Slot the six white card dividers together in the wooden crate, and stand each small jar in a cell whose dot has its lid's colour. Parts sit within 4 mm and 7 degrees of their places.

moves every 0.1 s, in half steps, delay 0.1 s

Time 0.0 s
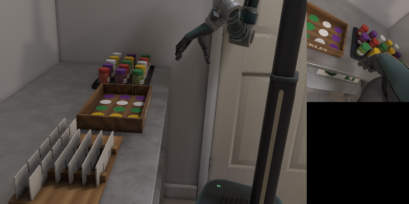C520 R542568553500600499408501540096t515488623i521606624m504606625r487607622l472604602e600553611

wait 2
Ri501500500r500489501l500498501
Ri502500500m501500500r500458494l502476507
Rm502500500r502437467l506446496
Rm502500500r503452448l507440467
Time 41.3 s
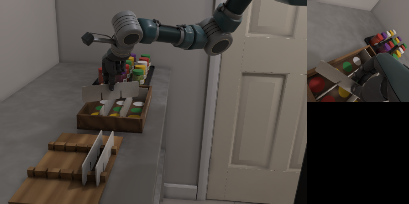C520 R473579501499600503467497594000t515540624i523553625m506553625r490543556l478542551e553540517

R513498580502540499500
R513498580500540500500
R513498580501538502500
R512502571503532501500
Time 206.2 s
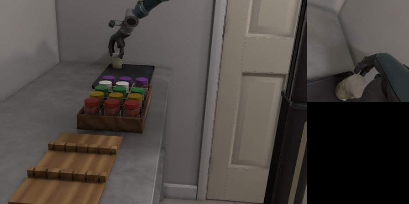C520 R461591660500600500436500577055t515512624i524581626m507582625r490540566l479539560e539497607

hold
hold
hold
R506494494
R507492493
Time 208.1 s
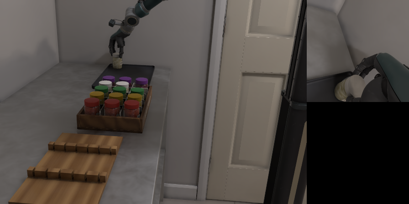C520 R461591659500600500436500577042t515517625i524574626m507574625r490540566l479539560e539496608

R505492497t501515497i499492499m499492498r500500497l501500497
R504472495r500500497
R504446495r500500497l501501498e513454523
R506416494r500500497l500500498e521434534
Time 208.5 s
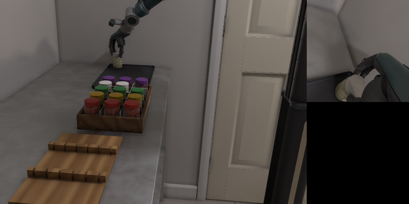C520 R461589659500600500436500577039t515519624i524573625m506574625r490540562l479539556e540494609

R507400488e535430537
R513410462r500501497l500500498
R522436432
R525464408e543478524
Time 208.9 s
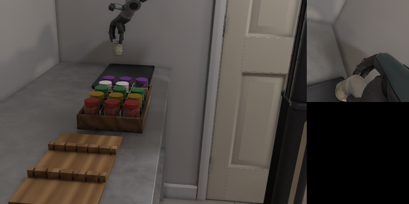C520 R462570655500600501436500577039t515519624i524573625m506574625r491541558l479540553e550477619

R529486396500500500500r499501499l500501499e533492516
R528498392
R528500392
R530500391r500501499l500501499
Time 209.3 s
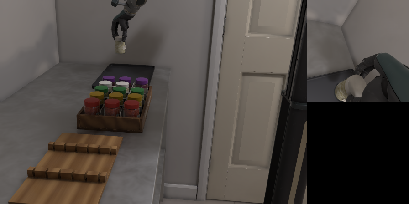C520 R467567636500600501436499577039t515519624i524573625m506574625r490542557l479541552e556475622

R531498392
R529498393e487498495
R529498393
R529498393
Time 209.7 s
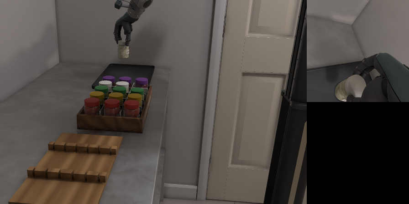C520 R473567613500600501436499577039t515519624i524573625m506574625r490542556l478542551e556476622

R529500393
R529498393e463504481
R529498393e458506478
R529498393e455512473
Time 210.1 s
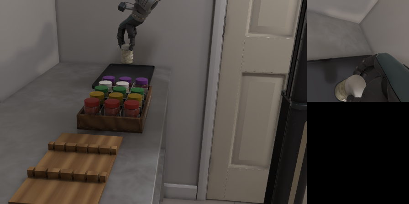C520 R480567588500600501436499577039t515519624i524573625m506574625r490542556l478542551e547477617

R529498393e452516468
R529498393e448516463
R529500393497500499500t500514497m501493498r500501500e445520455
R529498393e444520449
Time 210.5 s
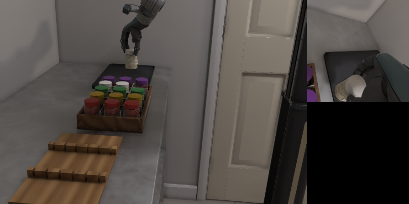C520 R484567568500600501436499577039t515519624i524573625m506574625r490542556l478542551e538480612

R529498393e442520443
R530498395e444526434
R528500399e444520427
R522498418e455512436
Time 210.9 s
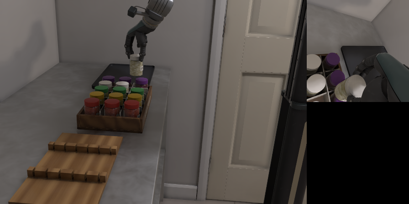C520 R491567543500600500436500577040t515519624i524573625m507574625r490543556l478542551e522486595

R517498443e470508452
R511498471
hold
hold
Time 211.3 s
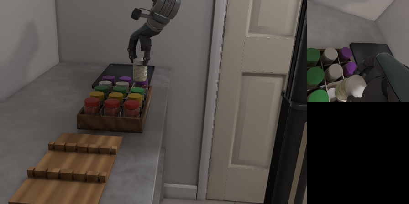C520 R493567533500600500436500577040t515519624i524573625m507574625r490543556l478542551e518487589

hold
hold
R502498496
R501500497
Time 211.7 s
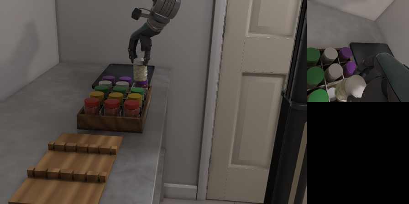C520 R493567533500600500436500577040t515519624i524573625m507574625r490543556l478542551e518487589

R500502500
hold
Rt502515498
hold
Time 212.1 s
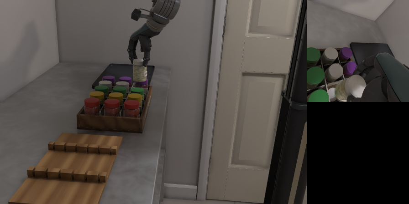C520 R493568533500600500436500577040t515519624i524573625m507574625r490543556l478542551e518487589

hold
R501514502
R500532507
R500546507
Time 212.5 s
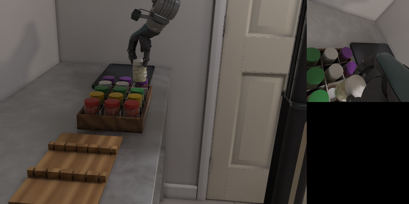C520 R493570534500600500436500577040t516519624i524573625m507574625r490543556l478542551e519489589

R501552502
R501556497e500528486
R502556496e499526484
R503548498e501524487
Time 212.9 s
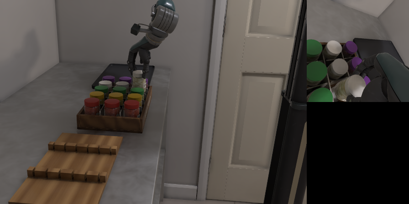C520 R493581534500600500436500577040t516519624i524573625m507574625r490543556l478542551e519495586

R502536499
R502522499
R502514499
R503508498
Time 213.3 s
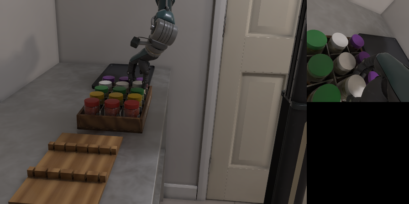C520 R493589534500600500436500577040t516519624i524573625m507574625r490543556l478542551e520499585

R503506498
hold
R502502499
hold
hold
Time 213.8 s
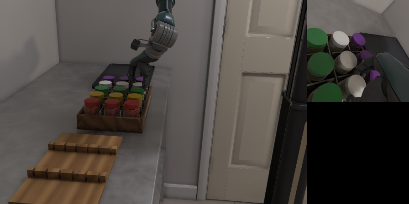C520 R493590534500600500436500577041t515517625i524573625m507574625r490543556l478542551e520499585

Rt500507499i500496499m500496499
R502500499t500501500i500499500m500499500
Rt500499500i500501500m500501500
Rt500499500i500502500m500502500
Rt500499500i500503500m500503500
R503496498t500498500i500503500m500503500
R503478498t500494500i500507500m500506500r500498503l500499503
R502456496t500496500r500497504
R504432495r500498506l501497504e495462513
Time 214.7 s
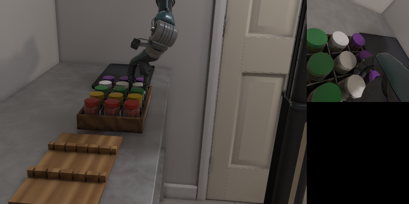C520 R493587534500600500436500577052t515513625i524580625m507580625r490542558l478541553e520497586

R508416487r500500504l501499504e491456508
R524422464r500500503e484468491
R542440440r500500502l500500503e478490467
R552454426r500500502e474506447
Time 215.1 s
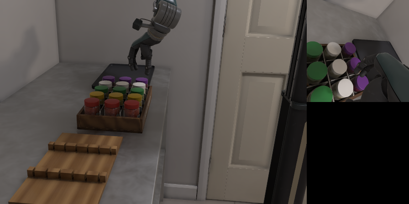C520 R496571530500600500436500577055t515512625i524582625m507582625r490541563l479539557e516491584

R554460423r500500502l500500502e474512440
R557462423r500500502e475512430
R558464422e468494418
R557464423e471492411
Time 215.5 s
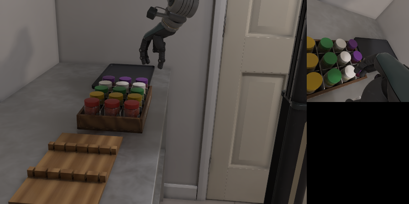C520 R508562513500600500436500577055t515512625i524582625m507582625r490540566l478539559e510492568

R557464423e475486409
R555464424e477472402
R552464426e482460399
R540472442e489464423
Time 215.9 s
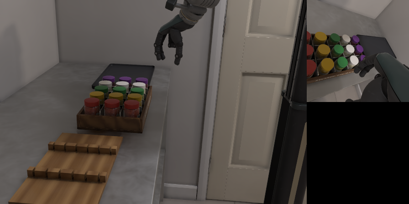C520 R518555499499600500436500577055t515512625i524582625m507582625r490540566l478539559e506489553

R528482459499500498500e495476453
R513492479e498490479
Re501502497
hold
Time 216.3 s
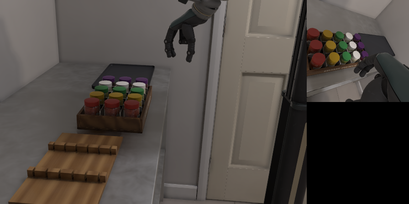C520 R523551490500600500436500577055t515512625i524582625m507582625r490540566l478539559e504484540

R503500501
hold
hold
hold
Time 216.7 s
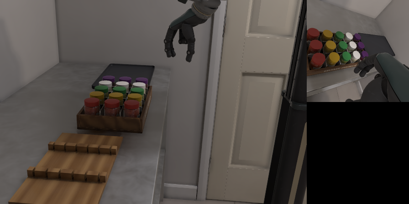C520 R523551490500600500436500577055t515512625i524582625m507582625r490540566l478539559e505485540

hold
hold
hold
hold
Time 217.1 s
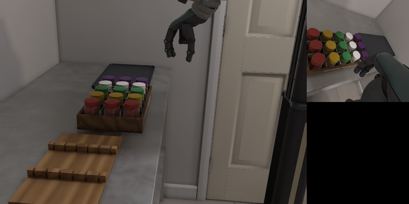C520 R523551490500600500436500577055t515512625i524582625m507582625r490540566l478539559e505485540

hold
hold
hold
hold
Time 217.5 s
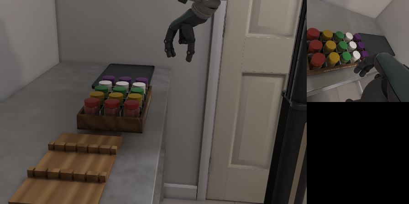C520 R523551490500600500436500577055t515512625i524582625m507582625r490540566l478539559e505485540

done
